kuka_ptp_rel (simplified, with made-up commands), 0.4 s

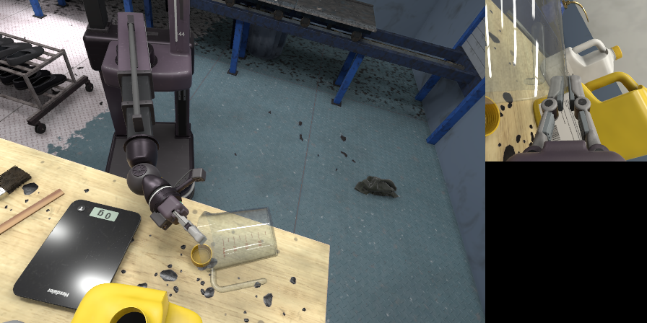R joints -8 112 98 100 -29 13, 888 216 119, 80 60 9, 16 -35 92, 4. Torso joints 503. Camera 1121 190 629, -63 20 -75, 14 98 15

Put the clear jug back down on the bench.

PTP_REL {A1 0.00, A2 0.1, A3 0.1, A4 0.07, A5 0.03, A6 0.38}
GRIP(0.0)
SET_torso({t1 4.8})
